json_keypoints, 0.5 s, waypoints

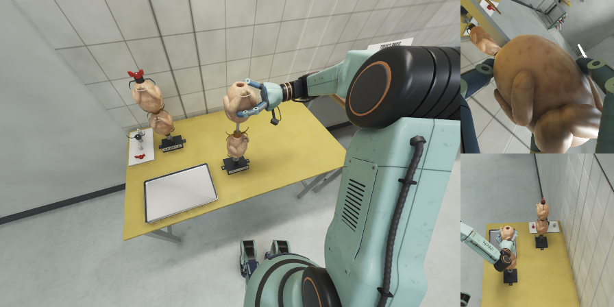R 489 183 404, -15 97 -19, -34 13 93, 99, tips 0 -60 147, 52 29 147, -45 27 147. Base. Head 0 56. Camera 46 210 754, 56 0 -83, 0 -100 0
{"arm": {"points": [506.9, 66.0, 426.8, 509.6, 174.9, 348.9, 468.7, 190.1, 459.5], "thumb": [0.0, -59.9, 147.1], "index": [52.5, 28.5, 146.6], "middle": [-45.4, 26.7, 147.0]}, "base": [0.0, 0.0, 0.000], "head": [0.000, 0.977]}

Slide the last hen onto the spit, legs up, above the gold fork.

{"arm": {"points": [505.6, 65.2, 377.4, 505.7, 174.7, 305.7, 469.9, 188.5, 402.8], "thumb": [2.0, -42.9, 146.1], "index": [18.3, 14.1, 142.1], "middle": [-21.8, 23.1, 143.5]}, "base": [-0.1, 0.1, 0.000]}
